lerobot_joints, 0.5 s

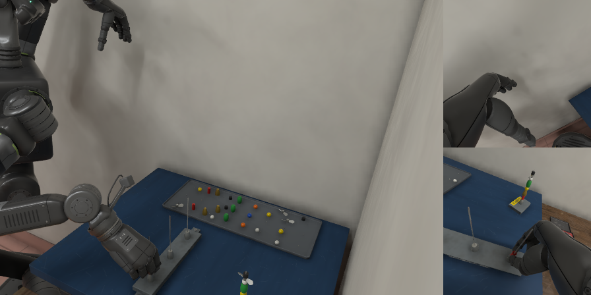R joints 116 146 -109 128 -128 60 -120, 190 -586 58, 28 13 -95, 42 -91 0, 0, tips 15 37 124, 16 58 125, 6 45 64, -10 41 57, -22 41 52. L joints 161 -11 -92 72 119 -115 104, 297 -96 469, 1 10 -99, -85 -52 -6, 96, tips 15 12 123, 21 -106 124, 4 -106 125, -13 -107 122, -28 -104 102. Torso joints 242. Base. Camera -30 -1172 693, 50 74 -45, 84 -54 6
{"right_j1.pos": 116.3, "right_j2.pos": 146.0, "right_j3.pos": -109.3, "right_j4.pos": 128.5, "right_j5.pos": -128.2, "right_j6.pos": 59.9, "right_j7.pos": -119.8, "right_grip.pos": 0, "right_thumb_x.pos": 15.3, "right_thumb_y.pos": 36.9, "right_thumb_z.pos": 123.9, "right_index_x.pos": 16.1, "right_index_y.pos": 57.6, "right_index_z.pos": 124.9, "right_middle_x.pos": 6.4, "right_middle_y.pos": 44.9, "right_middle_z.pos": 64.3, "right_ring_x.pos": -10.4, "right_ring_y.pos": 41.3, "right_ring_z.pos": 57.3, "right_little_x.pos": -21.7, "right_little_y.pos": 41.1, "right_little_z.pos": 51.9, "left_j1.pos": 160.7, "left_j2.pos": -10.6, "left_j3.pos": -92.3, "left_j4.pos": 71.8, "left_j5.pos": 118.6, "left_j6.pos": -115.1, "left_j7.pos": 104.4, "left_grip.pos": 100, "left_thumb_x.pos": 15.0, "left_thumb_y.pos": 12.0, "left_thumb_z.pos": 123.1, "left_index_x.pos": 21.1, "left_index_y.pos": -105.7, "left_index_z.pos": 124.2, "left_middle_x.pos": 4.0, "left_middle_y.pos": -106.2, "left_middle_z.pos": 125.3, "left_ring_x.pos": -12.5, "left_ring_y.pos": -106.9, "left_ring_z.pos": 121.5, "left_little_x.pos": -28.1, "left_little_y.pos": -104.4, "left_little_z.pos": 102.2, "t1.pos": 241.9, "forward.pos": 0.0, "left.pos": 0.0, "turn_left.pos": 0.0}

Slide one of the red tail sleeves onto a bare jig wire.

{"right_j1.pos": 107.8, "right_j2.pos": 143.7, "right_j3.pos": -103.3, "right_j4.pos": 129.6, "right_j5.pos": -123.8, "right_j6.pos": 57.7, "right_j7.pos": -115.8, "right_grip.pos": 7, "right_thumb_x.pos": 15.1, "right_thumb_y.pos": 30.3, "right_thumb_z.pos": 124.1, "right_index_x.pos": 15.7, "right_index_y.pos": 63.5, "right_index_z.pos": 125.0, "right_middle_x.pos": 6.3, "right_middle_y.pos": 44.4, "right_middle_z.pos": 64.4, "right_ring_x.pos": -10.4, "right_ring_y.pos": 41.4, "right_ring_z.pos": 58.3, "right_little_x.pos": -21.2, "right_little_y.pos": 40.7, "right_little_z.pos": 52.1, "left_j1.pos": 160.7, "left_j2.pos": -10.6, "left_j3.pos": -92.3, "left_j4.pos": 71.8, "left_j5.pos": 118.5, "left_j6.pos": -115.1, "left_j7.pos": 104.4, "left_grip.pos": 100, "left_thumb_x.pos": 15.0, "left_thumb_y.pos": 12.0, "left_thumb_z.pos": 123.1, "left_index_x.pos": 21.1, "left_index_y.pos": -105.6, "left_index_z.pos": 124.2, "left_middle_x.pos": 4.0, "left_middle_y.pos": -106.2, "left_middle_z.pos": 125.3, "left_ring_x.pos": -12.6, "left_ring_y.pos": -106.9, "left_ring_z.pos": 121.5, "left_little_x.pos": -28.2, "left_little_y.pos": -104.3, "left_little_z.pos": 102.2, "t1.pos": 241.5, "forward.pos": 0.1, "left.pos": 0.0, "turn_left.pos": 0.0}
